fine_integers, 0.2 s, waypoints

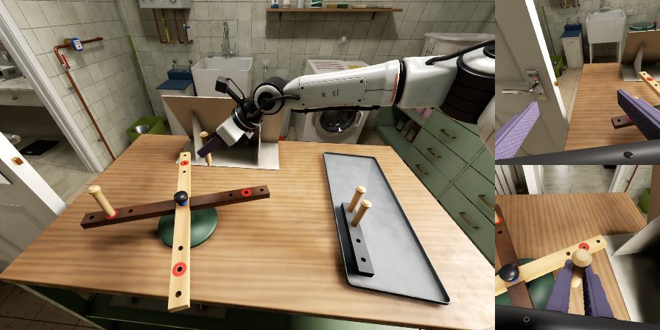R 629 -46 181, 46 55 -70, 77 -64 0, 16. L 450 397 331, 89 -16 -42, -17 -98 0, 128. Base. Camera 152 -25 501, 74 -23 -63, -30 -95 0
62852,-4641,18096,-23789,-11233,-10003,1636,44977,39696,33087,25628,-2223,16322,12800,0,0,0

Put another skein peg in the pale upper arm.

66675,-692,18193,-23927,-11092,-10161,36,44974,39705,33087,25588,-2263,16342,12800,-1,0,0
